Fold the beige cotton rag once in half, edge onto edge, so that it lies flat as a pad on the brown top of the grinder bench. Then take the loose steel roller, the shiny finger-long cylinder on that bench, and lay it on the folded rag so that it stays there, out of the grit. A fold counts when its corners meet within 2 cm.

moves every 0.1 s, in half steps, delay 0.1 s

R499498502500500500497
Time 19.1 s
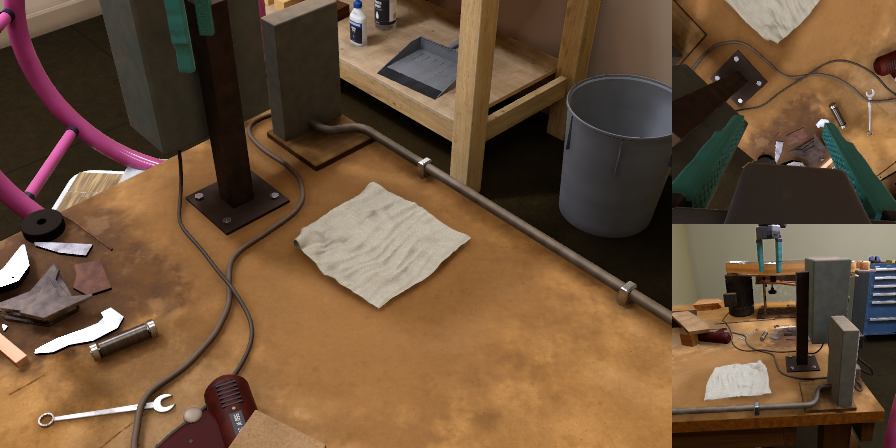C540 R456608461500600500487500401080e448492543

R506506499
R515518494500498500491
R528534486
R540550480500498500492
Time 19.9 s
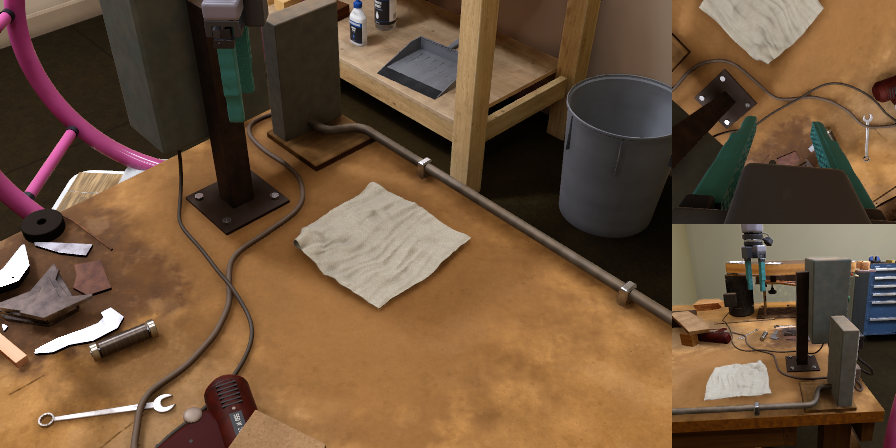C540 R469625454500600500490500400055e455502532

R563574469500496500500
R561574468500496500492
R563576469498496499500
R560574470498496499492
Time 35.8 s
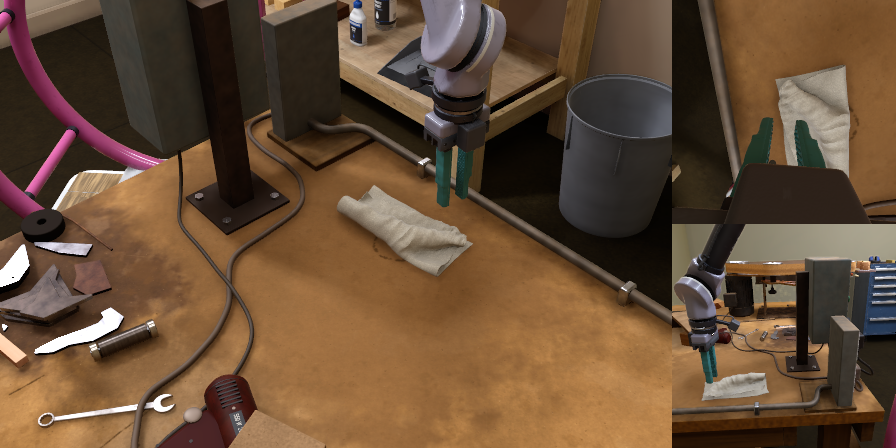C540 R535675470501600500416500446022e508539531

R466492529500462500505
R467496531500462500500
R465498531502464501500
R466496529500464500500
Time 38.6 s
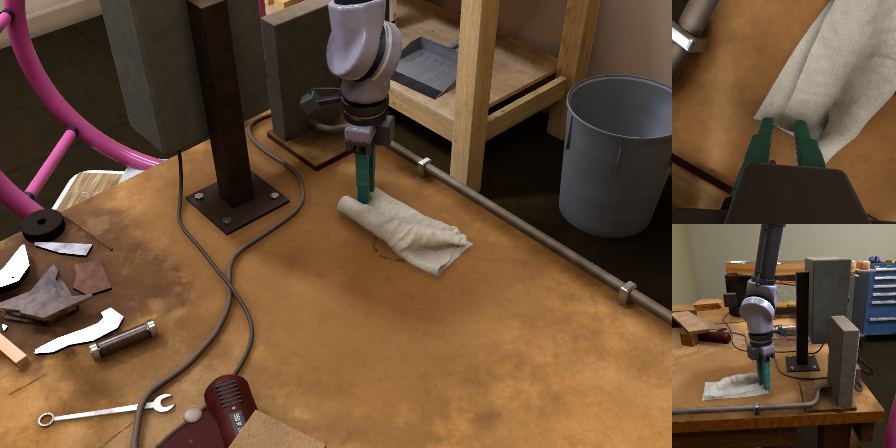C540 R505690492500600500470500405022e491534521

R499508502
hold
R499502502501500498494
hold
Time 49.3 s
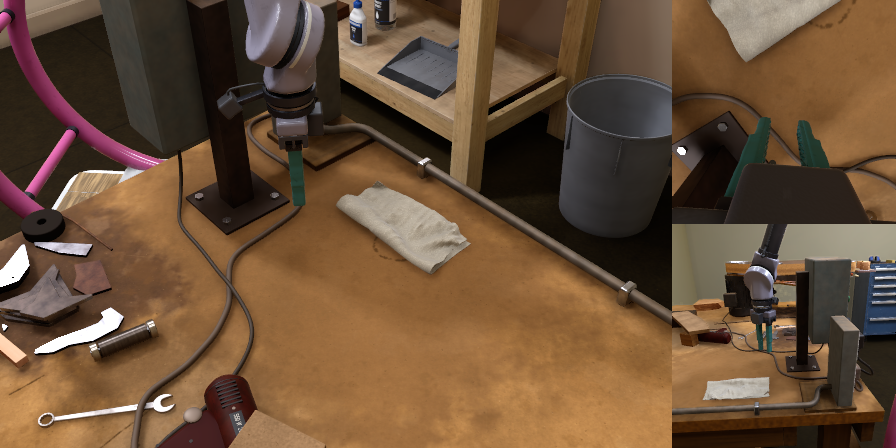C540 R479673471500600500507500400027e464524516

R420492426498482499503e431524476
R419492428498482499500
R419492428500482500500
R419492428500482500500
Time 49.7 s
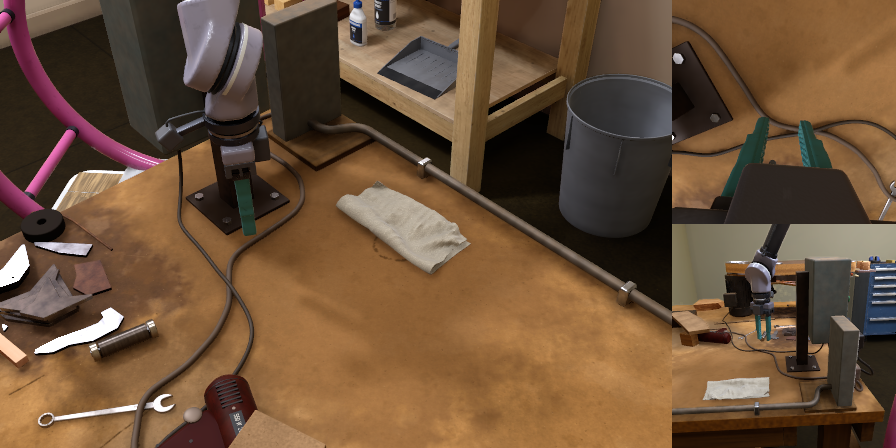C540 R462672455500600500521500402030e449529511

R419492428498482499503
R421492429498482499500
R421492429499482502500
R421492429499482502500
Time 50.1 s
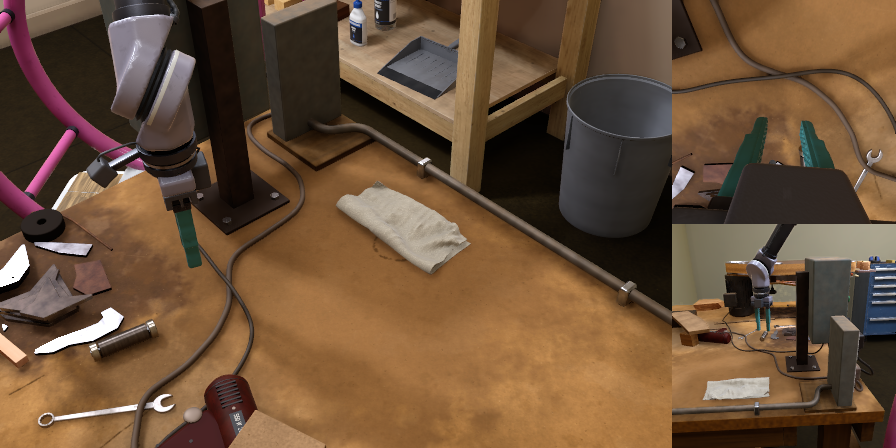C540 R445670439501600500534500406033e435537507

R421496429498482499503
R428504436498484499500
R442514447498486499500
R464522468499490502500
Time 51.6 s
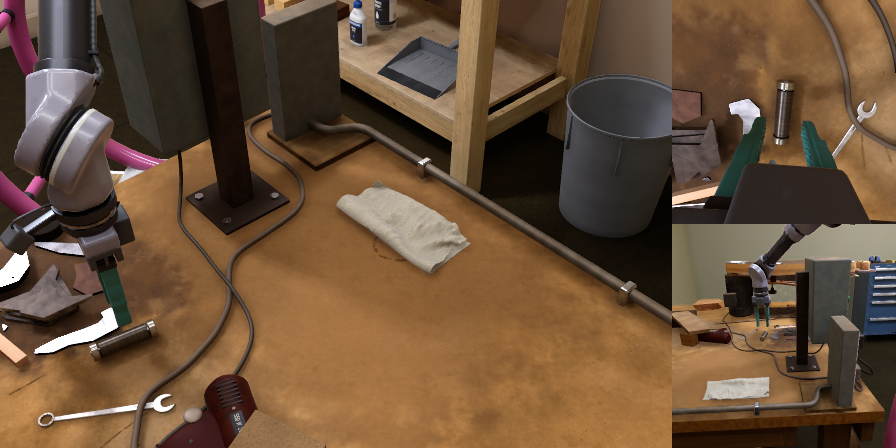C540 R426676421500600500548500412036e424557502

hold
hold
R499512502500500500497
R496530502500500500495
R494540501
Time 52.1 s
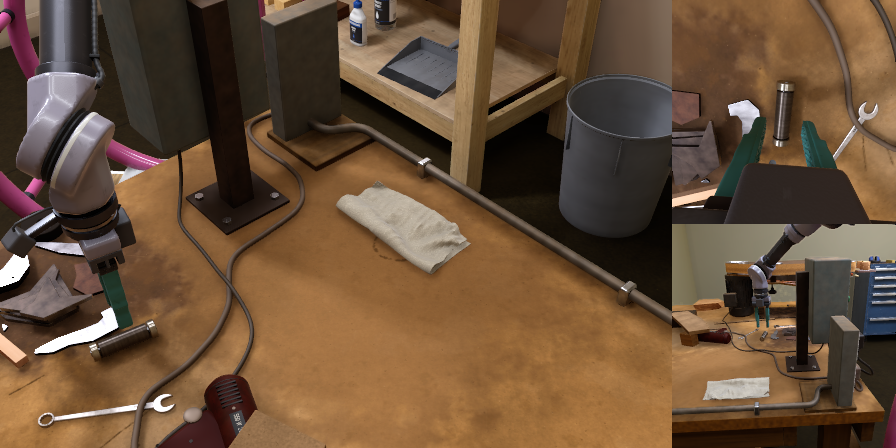C540 R426678421500600500548500412036e424558502

R496538499
R497534500498498499500
R497530500
R494524501
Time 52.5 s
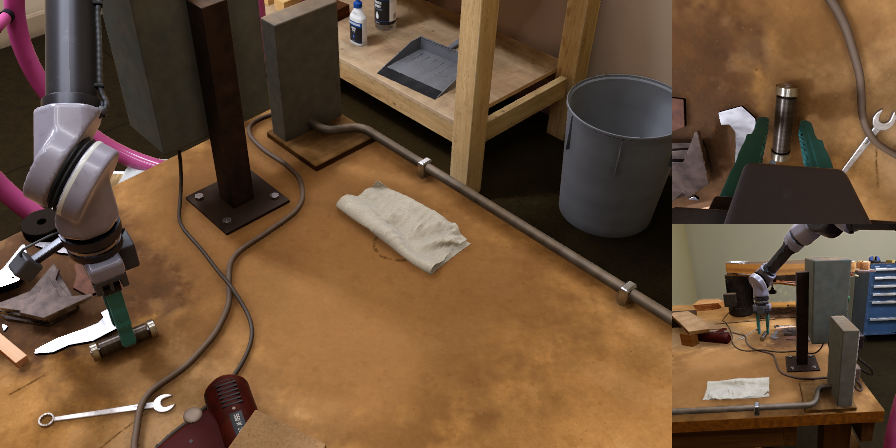C540 R425686421501600500549500413031e424566501

R499522502
R499510502
R499502502
hold
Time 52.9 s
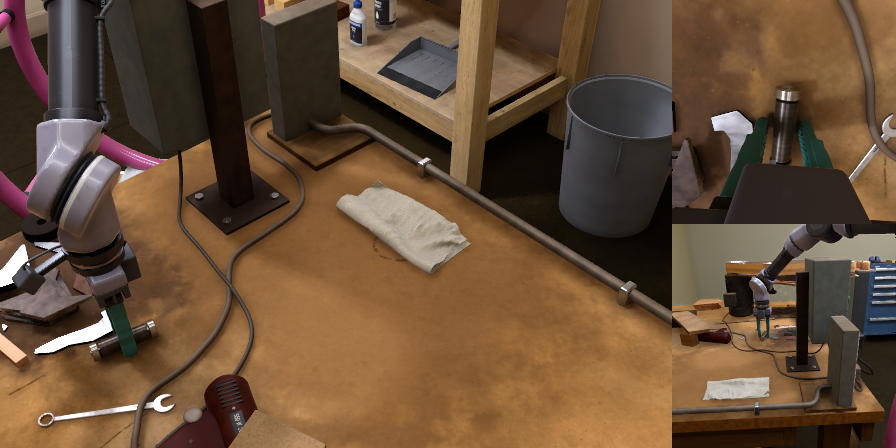C540 R424690420501600500549500413031e424570500

R499498502500500500481
hold
hold
hold
hold
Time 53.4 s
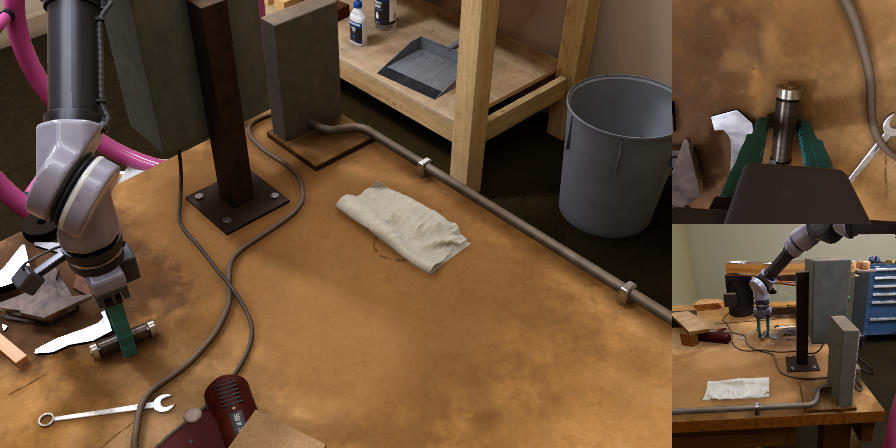C540 R424690420501600500549500413028e424570500

hold
R500496503500500500490
R500496503500500500490
hold
R499496502
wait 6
R499496502
hold
hold
R499476502
R500456503
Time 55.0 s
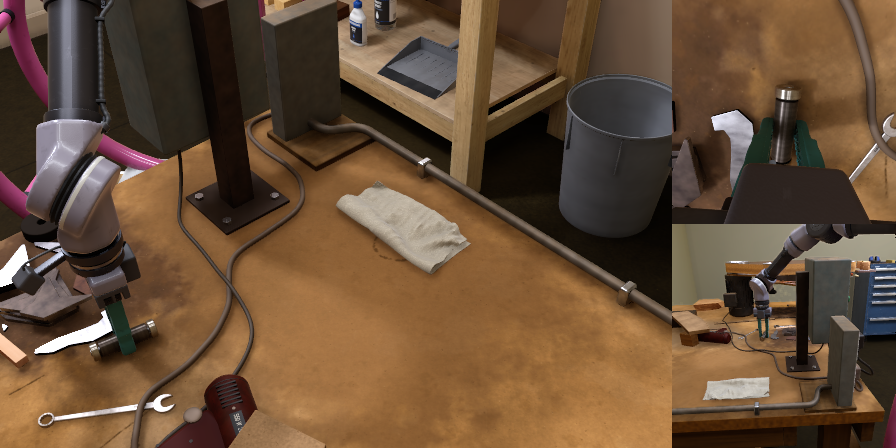C540 R424690420500600500549500413021e424570500

R503428502
R510412507500502500500
R527414517500510500500
R549434531500518500500
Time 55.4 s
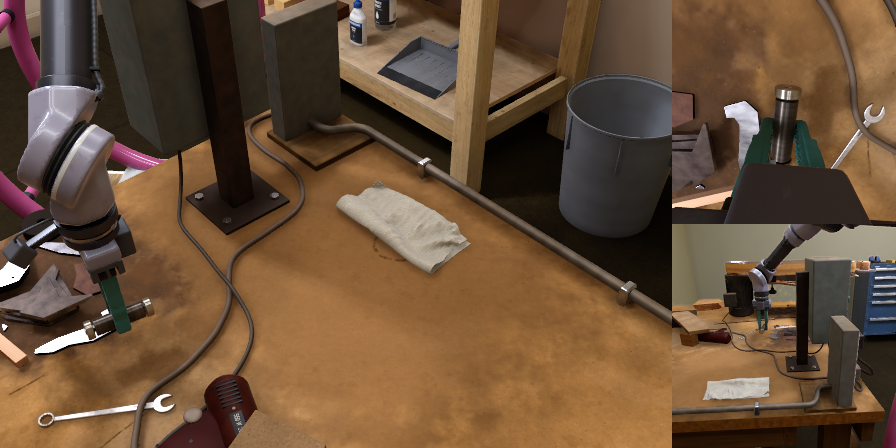C540 R425678421500600500548500412021e424559502

R572462544500522500500
R588484553500526500500
R593496559502528501500
R595496560500530500500
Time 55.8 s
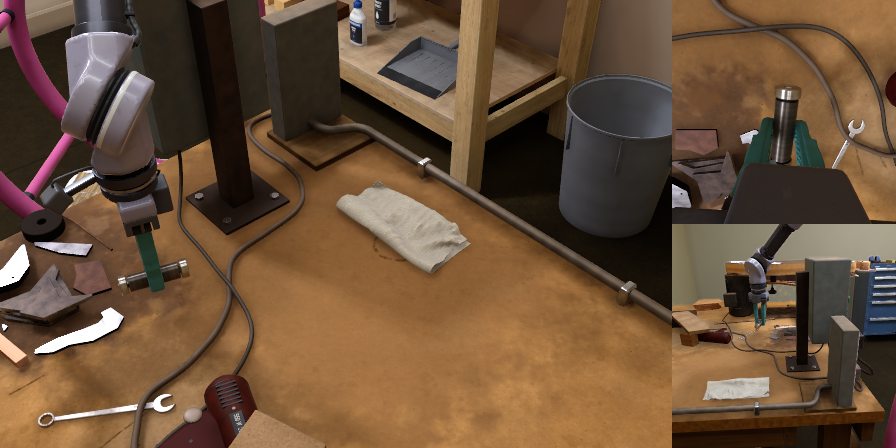C540 R439670429500600499534499406021e432544505

R596496559501530498500
R593498559501530498500
R594498557500530500500
R594496557500530500500
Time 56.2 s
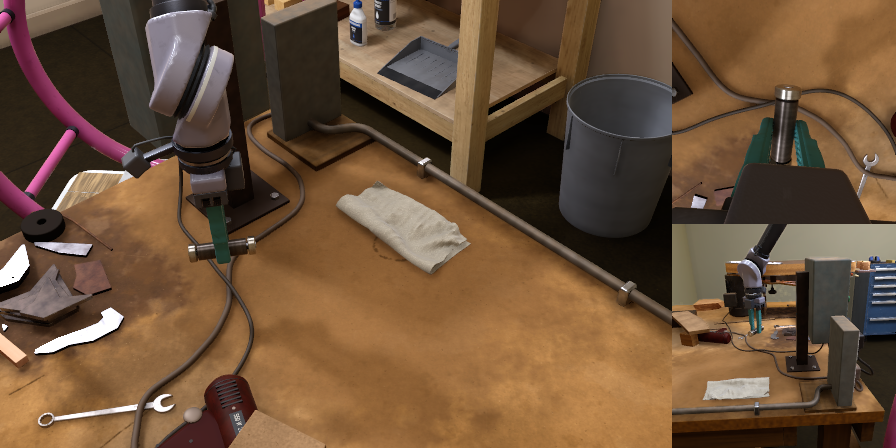C540 R460670441501600500512500401021e446536508

R594496557500530500500
R593496559500532500500
R595496560502530501500
R593496559503530500500
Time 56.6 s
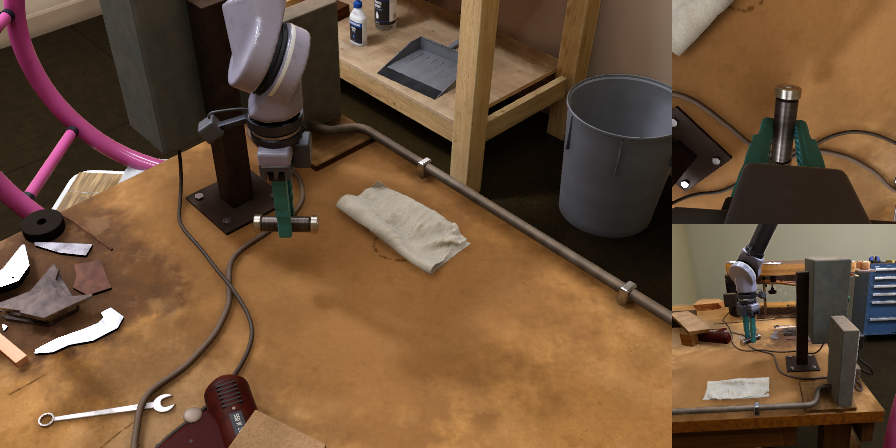C540 R480670453500600499489499401021e462530512

R594496557501530498500
R594498557500530500500
R593500559500530500500
R590502557500530500500
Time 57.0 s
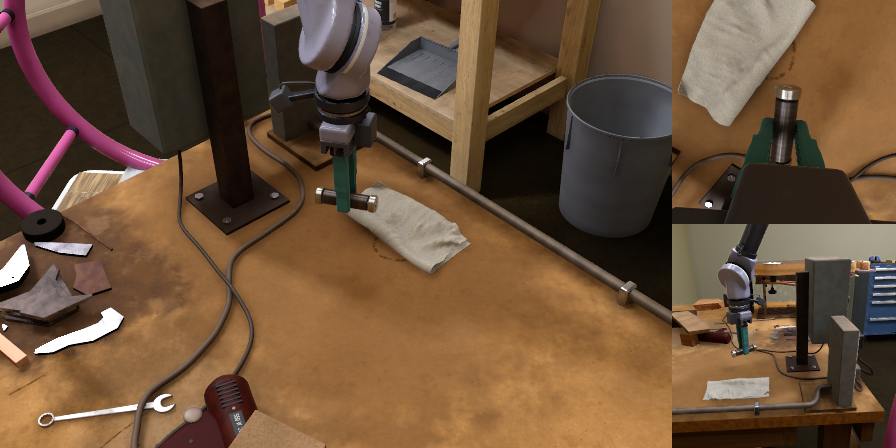C540 R500670465500600500468500405021e479528518

R578516550500526500500
R563530539500520500500
R533536522500512500500
R513530510
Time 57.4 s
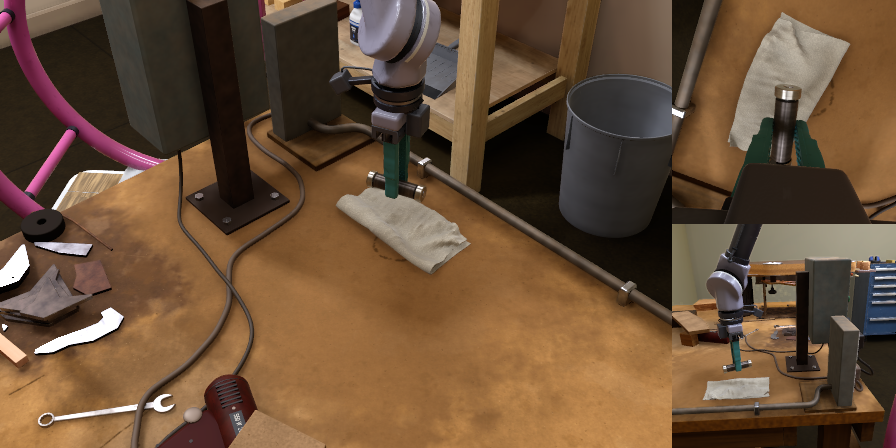C540 R517675475500600500450500413021e493530524

R499516504
hold
hold
hold
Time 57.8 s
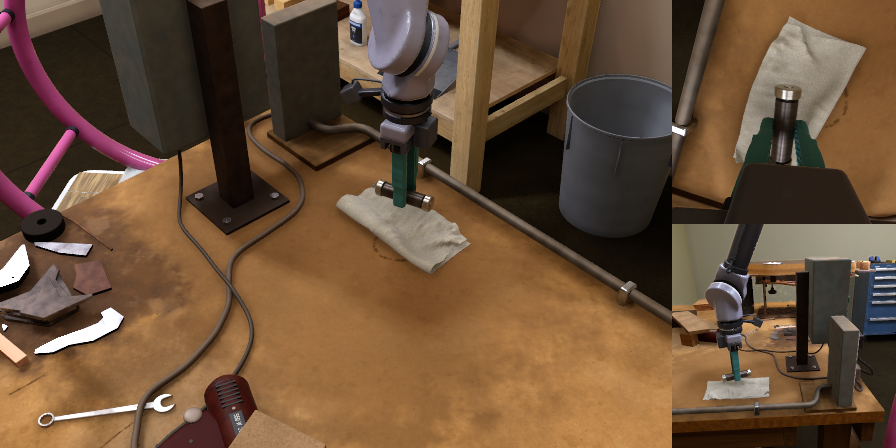C540 R519679477500600500449500414021e495534524

R499496502
hold
hold
R497496500
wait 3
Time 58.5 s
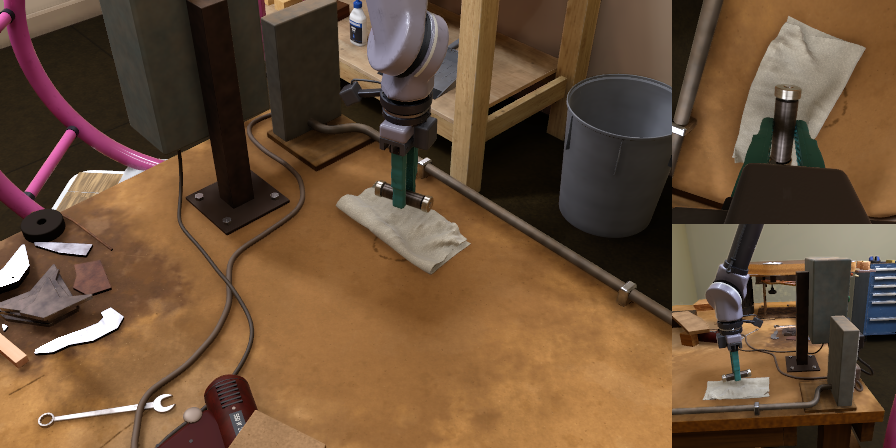C540 R519680476500600500449500414021e495534524

R500508503498500499500
R500522503
R500530503
R502526501
R500520503
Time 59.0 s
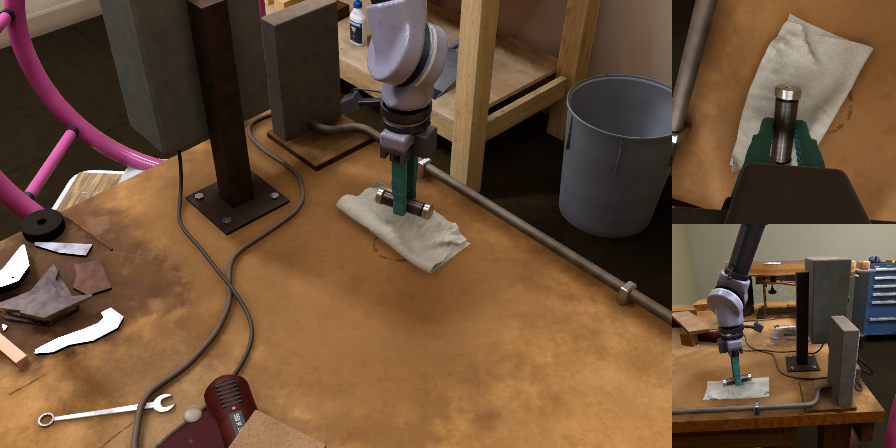C540 R519684477500600500449500414021e496537522

R498512503
R499510502
R499508502
R499504502
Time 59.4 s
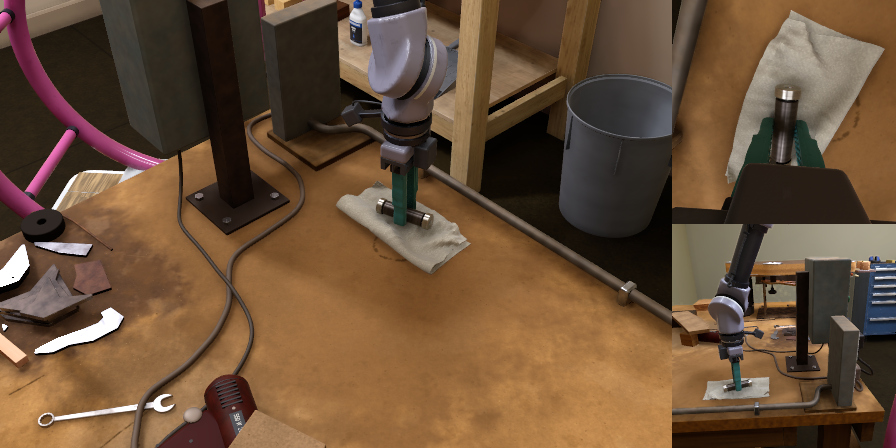C540 R519689477501600500449500414021e496541521

hold
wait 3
R499496502500500500510
R499496502500500500507
hold
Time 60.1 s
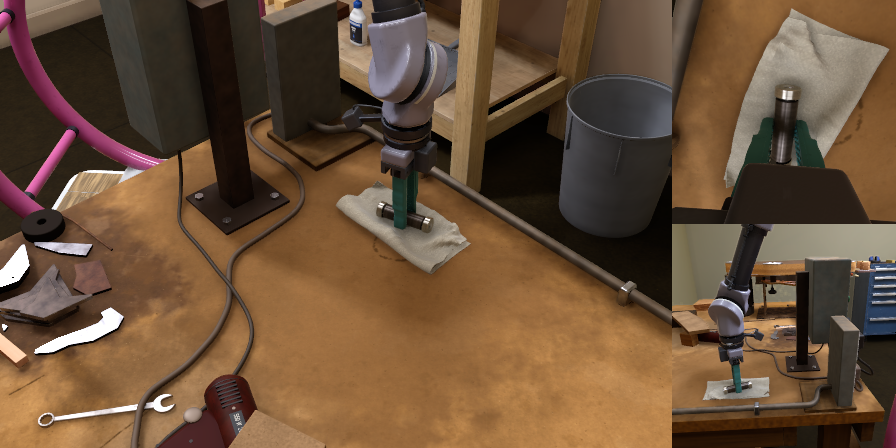C540 R519690477500600500449500414021e497542521

hold
R499496502500500500503
hold
hold
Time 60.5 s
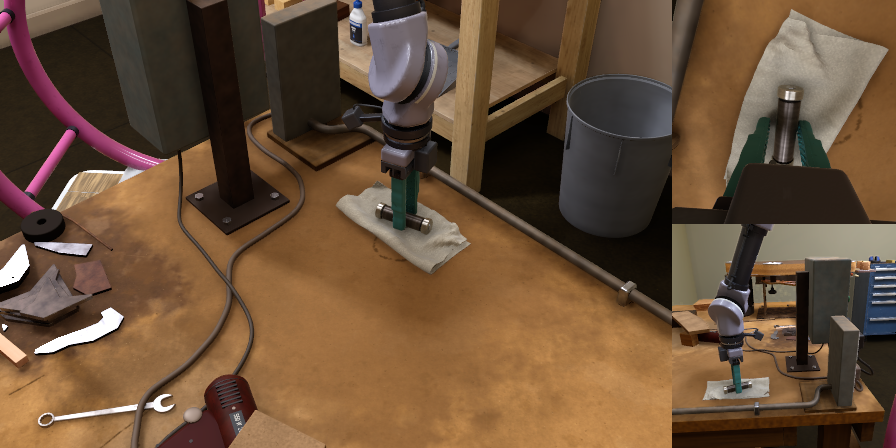C540 R520690477500600500449500414028e497542521

hold
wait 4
R498494503
R498482503
R499466502
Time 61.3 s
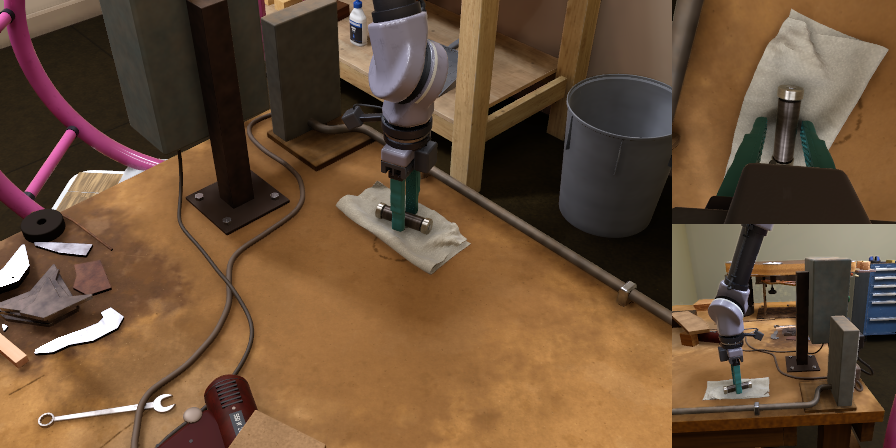C540 R519690477500600500449500414034e497542521

R496454505500496500500
R490452513500490500485
R479462535500482500500
R470478557500474500466
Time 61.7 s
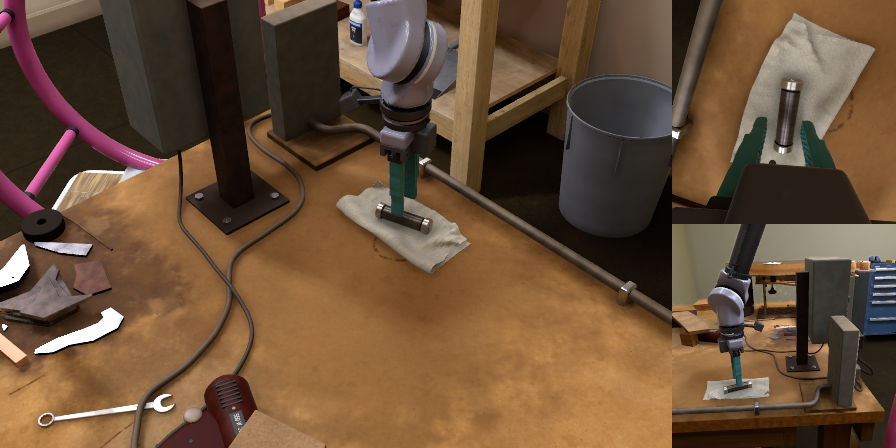C540 R519682478500600500452500413034e495535523

R462502574499470502500
R462524579500470500500
R474542558500480500500
R487550530
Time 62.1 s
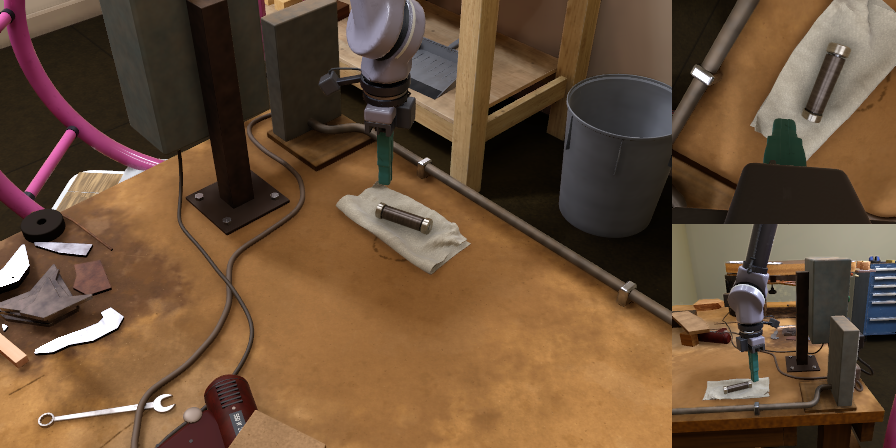C540 R512682492500600499470500405000e492529525

R500538520
R499520519
R500510517
R501508516
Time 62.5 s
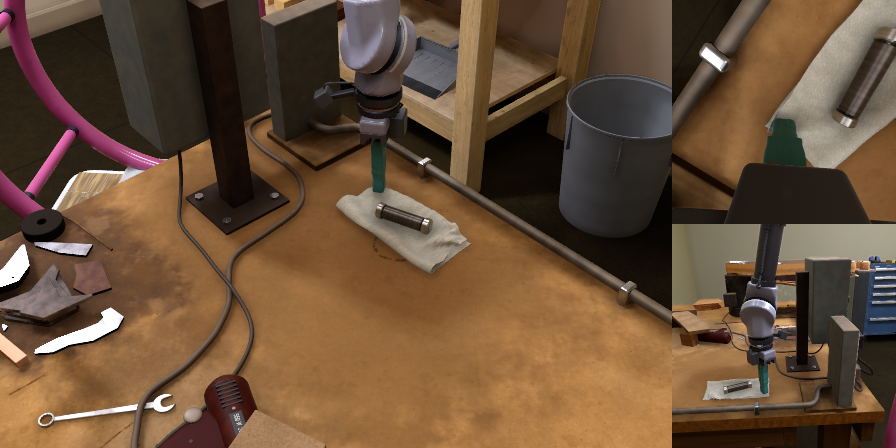C540 R511690497500600499474499404000e494534523

R500502510
hold
hold
R498484503
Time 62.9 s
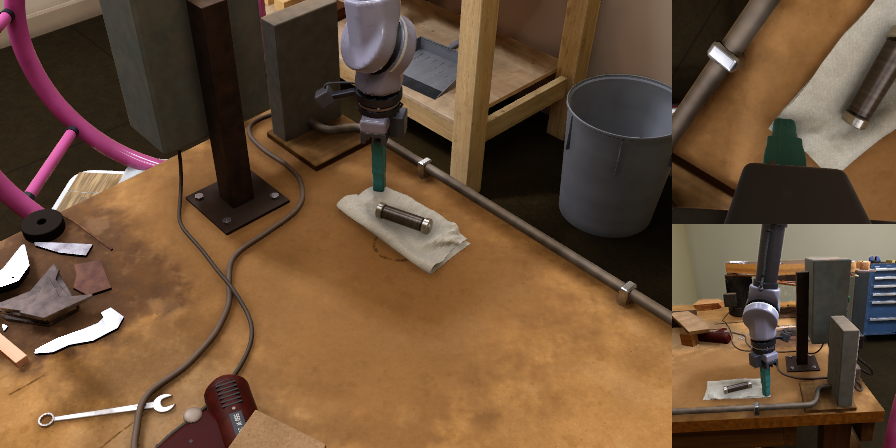C540 R511691498500600499473499404000e495534524

R498466503500500500518
R501444498
R504428495500500500540
R508414493500500500540
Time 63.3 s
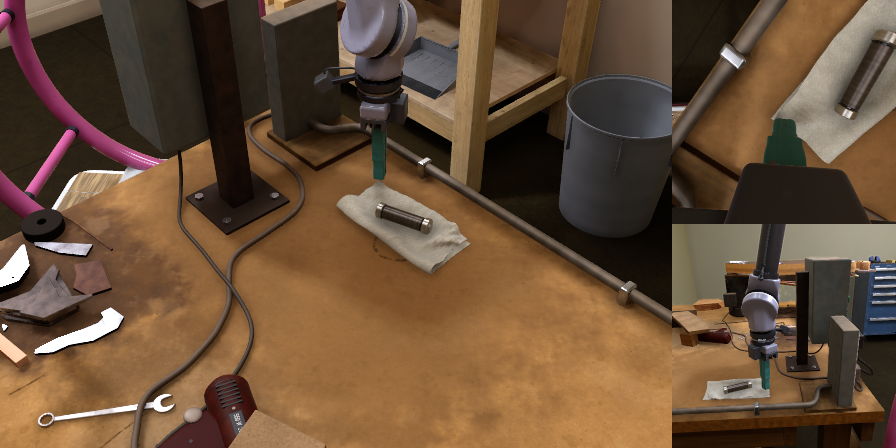C540 R511683498500600499474499404009e494529526

R510404490500500500540
R510408490500500500530
R507420490500500500516
R505442494
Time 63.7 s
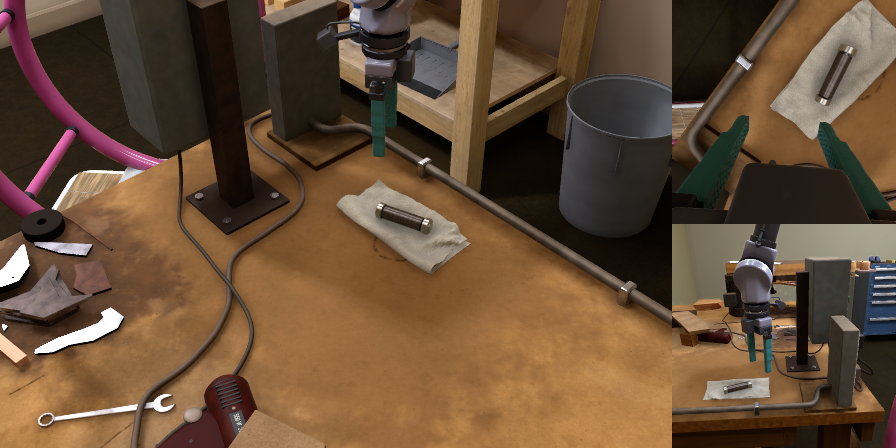C540 R513665496500600499473499404080e490515533

R504460495
R501480498
R500492500
hold
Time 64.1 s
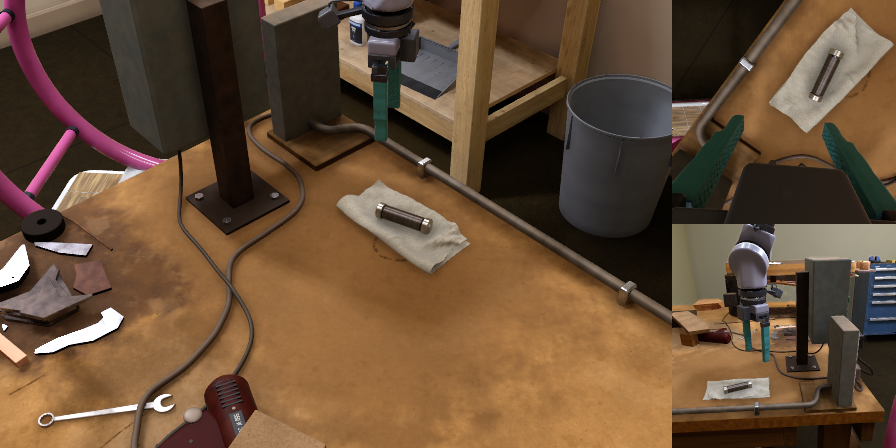C540 R514658495500600499474499404080e487510537

hold
hold
hold
hold
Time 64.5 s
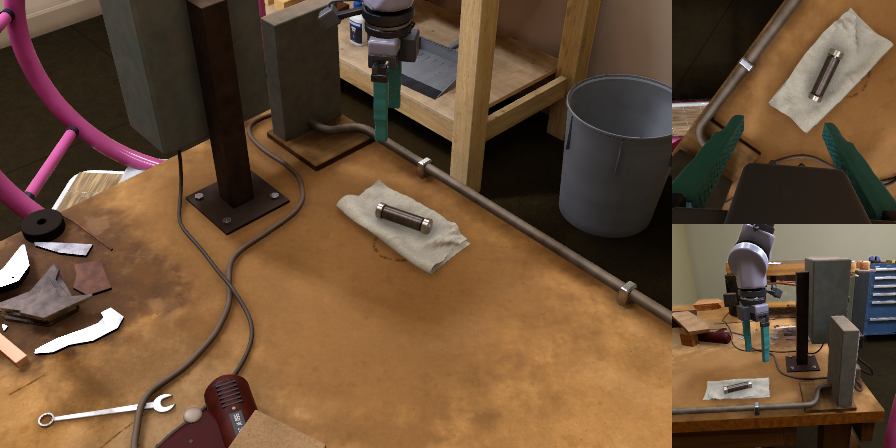C540 R514658495500600499474499404080e487510537

hold
hold
hold
hold
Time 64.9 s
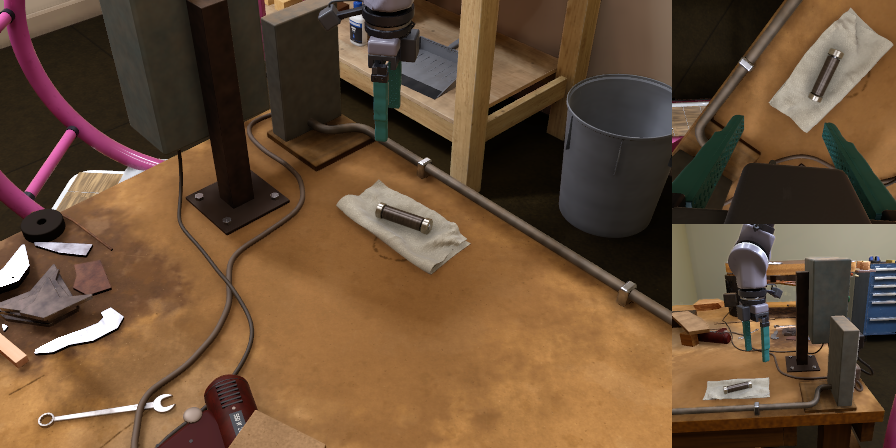C540 R514658495500600499474499404080e487510537

done
